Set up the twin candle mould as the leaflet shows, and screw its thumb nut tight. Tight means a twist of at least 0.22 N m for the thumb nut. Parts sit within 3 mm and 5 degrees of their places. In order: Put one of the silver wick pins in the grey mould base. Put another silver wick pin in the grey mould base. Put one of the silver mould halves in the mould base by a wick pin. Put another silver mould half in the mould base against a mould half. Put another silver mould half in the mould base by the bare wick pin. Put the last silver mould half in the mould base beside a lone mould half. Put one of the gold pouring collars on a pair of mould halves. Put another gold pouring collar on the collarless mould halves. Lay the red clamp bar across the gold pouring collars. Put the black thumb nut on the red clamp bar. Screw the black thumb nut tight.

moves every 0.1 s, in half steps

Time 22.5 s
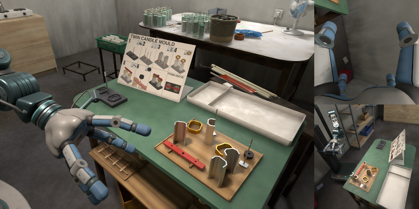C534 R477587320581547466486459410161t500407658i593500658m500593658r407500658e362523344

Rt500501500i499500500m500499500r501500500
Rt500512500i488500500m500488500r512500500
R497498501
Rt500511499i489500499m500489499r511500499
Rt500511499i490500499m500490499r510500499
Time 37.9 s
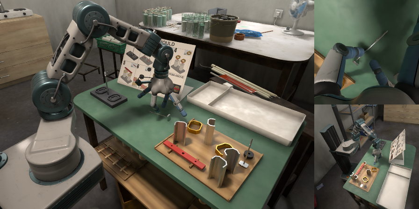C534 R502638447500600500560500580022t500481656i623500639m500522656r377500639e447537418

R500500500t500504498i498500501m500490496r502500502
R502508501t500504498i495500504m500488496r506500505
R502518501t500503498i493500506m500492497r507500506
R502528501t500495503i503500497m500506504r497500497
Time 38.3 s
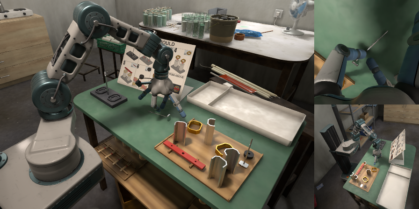C534 R503640447500600500560500580005t500486654i619500643m500511652r381500643e448538418

R502532501t500496502i504500496m500506503r496500496
R502530501t500495503i506500495m500508504r494500495
R500526500
R500518500m500503502
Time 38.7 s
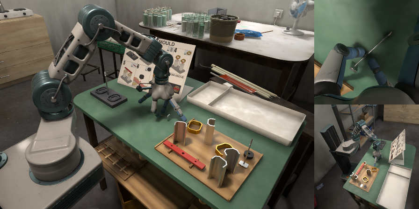C534 R503646447500600500560500580019t500481657i624500638m500518656r376500638e451540419

R499512497
R501506498
R500502500
hold
Rt500505500m500495500
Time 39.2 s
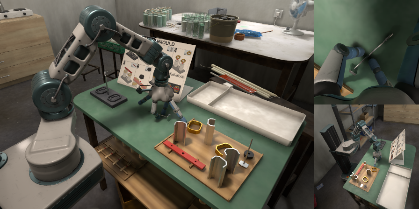C534 R503648447500600500560500580021t500480657i624500638m500520658r376500638e451541420

hold
Rt500505500m500495500
Rt500505500m500495500
Rt500505500m500495500
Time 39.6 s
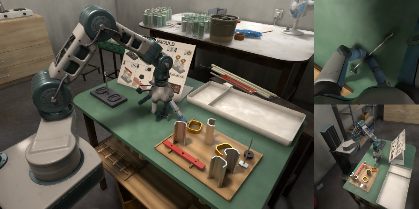C534 R503648447500600500560500580009t500486658i624500638m500514658r376500638e451541420

Rt500505500m500495500
Rt500505500m500494500
Rt500505500m500494500
Rt500502498i499500501m500496497r501500501
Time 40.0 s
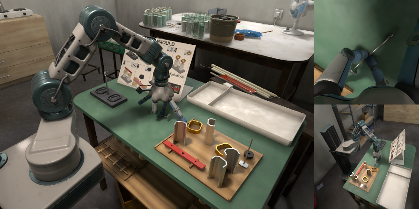C534 R503648447500600500559500580001t500491659i624500638m500510659r376500638e451540420

Rt500504497i496500503m500493495r504500503
Ri494500505r506500505
R503494499t500506497i493500506m500491496r507500506
R503488497t500506498i493500505m500492497r507500505
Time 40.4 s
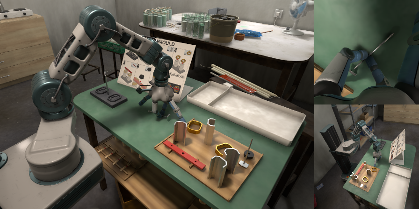C534 R503648447500600500560500580000t500491657i619500642m500510657r381500642e451540420

R506480496i493500505r507500505
R509476493i493500505r507500505
R513472490i494500504m500491496r506500504
R515470489i494500504r506500504
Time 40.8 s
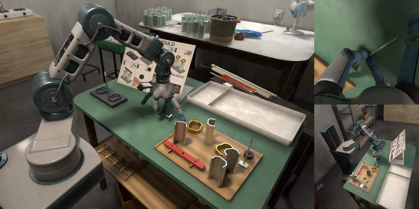C534 R505643446500600500560500580000t500491658i611500648m500510658r389500648e451539418

R519472486
R521474485
R524476484
R524480482
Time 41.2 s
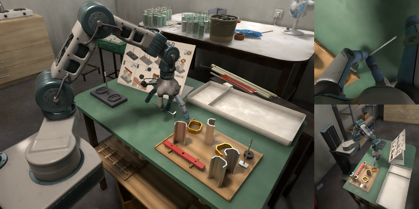C534 R509637443500600500560500580000t500491658i607500651m500510659r393500651e452537416

R525482480
R527484481
R524488484
R519494486
